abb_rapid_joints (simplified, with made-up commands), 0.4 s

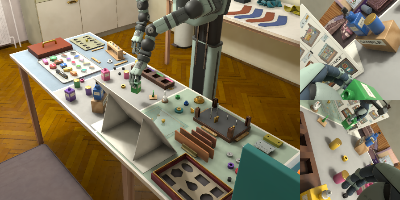R joints 134 -6 15 130 -3 36 -18, 434 -68 122, 8 -1 -100, 87 49 7, 24, tips 12 21 105, 20 58 105, 6 57 105, -8 34 55. L joints 104 18 47 70 47 12 -15, 656 202 107, 1 0 -100, -94 -33 -1, 34, tips 13 -15 105, 20 -61 105, 6 -61 105, -8 -34 50. Torso joints 744. Base. Camera 1495 1325 942, -53 -64 -56, -77 64 0
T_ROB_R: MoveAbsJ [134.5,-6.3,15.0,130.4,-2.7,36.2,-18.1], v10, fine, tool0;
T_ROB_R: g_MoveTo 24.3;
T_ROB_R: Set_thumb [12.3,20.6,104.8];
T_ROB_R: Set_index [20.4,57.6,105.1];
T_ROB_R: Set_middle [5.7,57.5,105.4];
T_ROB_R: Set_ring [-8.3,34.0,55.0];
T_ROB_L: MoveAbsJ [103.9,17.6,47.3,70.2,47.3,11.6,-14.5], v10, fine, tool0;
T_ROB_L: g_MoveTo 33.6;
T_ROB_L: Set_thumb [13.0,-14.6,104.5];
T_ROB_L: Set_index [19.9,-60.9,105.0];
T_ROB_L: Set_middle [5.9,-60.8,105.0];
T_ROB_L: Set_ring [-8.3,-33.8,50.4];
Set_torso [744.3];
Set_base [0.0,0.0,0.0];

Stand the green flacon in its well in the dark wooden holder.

T_ROB_R: MoveAbsJ [135.1,7.4,3.0,132.1,-11.2,35.1,-31.6], v300, fine, tool0;
T_ROB_R: g_MoveTo 27.2;
T_ROB_R: Set_thumb [12.5,20.3,104.8];
T_ROB_R: Set_index [19.4,59.1,105.1];
T_ROB_R: Set_middle [5.7,59.0,105.4];
T_ROB_R: Set_ring [-8.3,33.8,54.7];
T_ROB_L: MoveAbsJ [113.9,23.6,49.7,96.8,53.3,19.1,-7.0], v300, fine, tool0;
T_ROB_L: g_MoveTo 19.2;
T_ROB_L: Set_thumb [14.7,-36.1,99.2];
T_ROB_L: Set_index [18.7,-49.4,102.2];
T_ROB_L: Set_middle [5.3,-49.2,101.2];
T_ROB_L: Set_ring [-8.2,-34.3,48.3];
Set_base [-0.1,0.2,0.0];
